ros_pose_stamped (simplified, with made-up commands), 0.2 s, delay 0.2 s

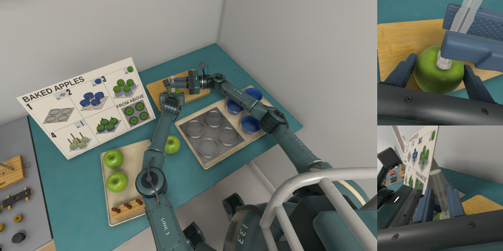R 731 -95 142, 49 87 0, 87 -49 -2, 21. L 731 -95 66, 69 -45 -57, -54 -84 1, 77. Base. Camera 195 177 774, 42 -29 -86, -54 -84 2
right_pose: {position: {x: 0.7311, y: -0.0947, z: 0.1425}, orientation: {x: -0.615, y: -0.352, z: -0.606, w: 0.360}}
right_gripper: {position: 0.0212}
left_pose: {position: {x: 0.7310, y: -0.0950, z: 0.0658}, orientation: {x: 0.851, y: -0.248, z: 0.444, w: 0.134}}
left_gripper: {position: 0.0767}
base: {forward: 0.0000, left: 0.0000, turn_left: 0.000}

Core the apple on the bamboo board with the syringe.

right_pose: {position: {x: 0.7319, y: -0.0930, z: 0.1515}, orientation: {x: -0.616, y: -0.353, z: -0.606, w: 0.360}}
left_pose: {position: {x: 0.7310, y: -0.0951, z: 0.0647}, orientation: {x: 0.851, y: -0.248, z: 0.443, w: 0.134}}
left_gripper: {position: 0.0670}
